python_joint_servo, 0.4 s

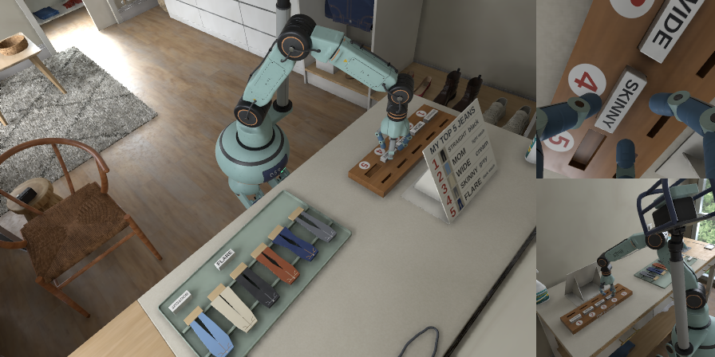R joints -26 20 94 -6 57 30, 440 218 68, -1 -1 -100, 100 0 -1, 48, tips 0 -32 146, 28 16 146, -28 16 146. Torso joints 189. Base. Camera 912 -621 1001, -57 37 -74, 67 73 -15
arm.servo_j([-0.462, 0.353, 1.639, -0.109, 0.996, 0.519])
arm.gripper.move(0.048)
arm.move_thumb(0.000, -0.032, 0.146)
arm.move_index(0.028, 0.016, 0.146)
arm.move_middle(-0.028, 0.016, 0.146)
torso.move(0.189)
base.move(0.000, 0.000, 0.000)

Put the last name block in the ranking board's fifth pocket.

arm.servo_j([-0.445, 0.324, 1.667, -0.104, 0.979, 0.498])
arm.gripper.move(0.041)
arm.move_thumb(0.000, -0.028, 0.145)
arm.move_index(0.023, 0.013, 0.145)
arm.move_middle(-0.023, 0.013, 0.145)
